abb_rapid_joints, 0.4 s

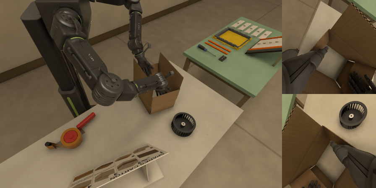R joints 59 59 -87 93 97 -38 99, 510 -196 198, 3 92 -39, 36 -37 -85, 24, tips 46 87 62, 22 118 85, 3 130 83, -15 122 82, -34 104 70. L joints 82 11 -122 101 34 -43 -143, 457 -113 198, 29 -87 -39, -24 -46 85, 25, tips 47 -87 63, 23 -121 81, 4 -128 86, -15 -119 85, -34 -103 72. Torso joints 922. Base. Camera 291 -827 893, 10 62 -78, 99 -12 4
T_ROB_R: MoveAbsJ [59.0,59.2,-87.4,92.8,97.0,-38.5,99.0], vmax, fine, tool0;
T_ROB_R: g_MoveTo 24.1;
T_ROB_R: Set_thumb [46.5,87.1,62.0];
T_ROB_R: Set_index [22.1,118.1,84.6];
T_ROB_R: Set_middle [3.1,129.6,83.0];
T_ROB_R: Set_ring [-14.8,121.7,81.7];
T_ROB_R: Set_little [-33.6,104.4,70.3];
T_ROB_L: MoveAbsJ [81.8,10.6,-122.0,101.0,34.1,-42.5,-142.8], vmax, fine, tool0;
T_ROB_L: g_MoveTo 24.9;
T_ROB_L: Set_thumb [47.1,-87.1,62.7];
T_ROB_L: Set_index [23.0,-120.7,80.9];
T_ROB_L: Set_middle [3.6,-128.4,86.3];
T_ROB_L: Set_ring [-14.6,-118.6,85.3];
T_ROB_L: Set_little [-34.4,-103.0,72.0];
Set_torso [921.8];
Set_base [0.0,0.0,0.0];

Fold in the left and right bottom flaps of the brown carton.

T_ROB_R: MoveAbsJ [59.1,59.3,-87.3,92.7,97.0,-38.6,98.8], vmax, fine, tool0;
T_ROB_R: g_MoveTo 24.8;
T_ROB_R: Set_thumb [46.4,87.2,61.9];
T_ROB_R: Set_index [22.1,120.0,81.6];
T_ROB_R: Set_middle [4.1,131.3,80.0];
T_ROB_R: Set_ring [-14.7,121.8,82.3];
T_ROB_R: Set_little [-34.0,103.7,70.6];
T_ROB_L: MoveAbsJ [82.0,10.7,-122.1,101.3,34.3,-42.7,-142.9], vmax, fine, tool0;
T_ROB_L: g_MoveTo 25.0;
T_ROB_L: Set_thumb [47.0,-87.2,62.7];
T_ROB_L: Set_middle [3.3,-129.2,85.4];
T_ROB_L: Set_ring [-14.4,-123.0,79.6];
T_ROB_L: Set_little [-32.9,-101.8,72.3];
Set_base [0.0,-0.2,0.0];
